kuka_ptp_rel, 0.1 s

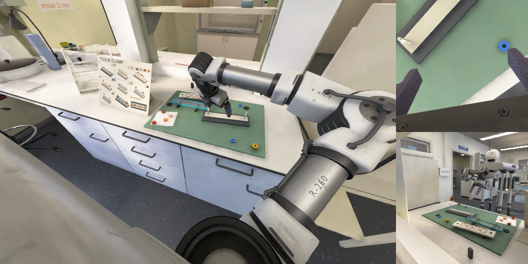R joints 32 115 -80 112 -92 95 100, 717 176 182, 46 -16 -87, -33 -95 0, 110. Torso joints 624. Base. Head 27 45. Camera 243 37 518, 63 32 -71, 45 -89 0

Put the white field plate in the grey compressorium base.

PTP_REL {A1 0.02, A2 -0.06, A3 -0.06, A4 -0.06, A5 -0.04, A6 -0.05, A7 -0.08}
SET_base({forward 7.2, left 17.8, turn_left -0.44})
